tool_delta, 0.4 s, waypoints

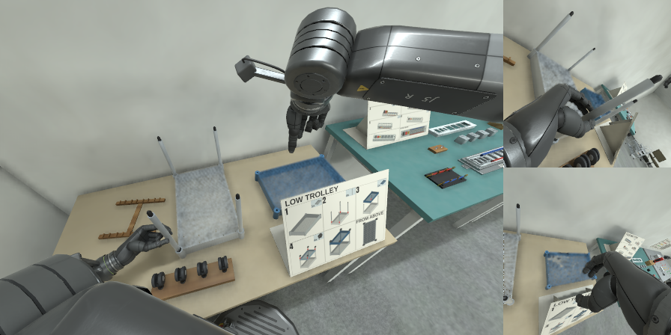R 100 256 347, 0 100 0, 33 0 95, 44, tips 15 17 124, 24 77 125, 6 76 125, -10 40 66, -21 39 60. L -271 557 246, 100 0 6, 6 -2 -100, 12, tips 15 -33 124, 24 -59 126, 7 -60 125, -10 -40 59, -22 -42 51. Base. Head 19 45. Camera 724, 0 71 70, 100 0 0

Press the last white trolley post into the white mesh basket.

R500500500500500500501t500500500i500499500m500500500r500500500l500500500 L488498501500501499488t502482494i498511496m499509496r500500500l501501501 B499500500
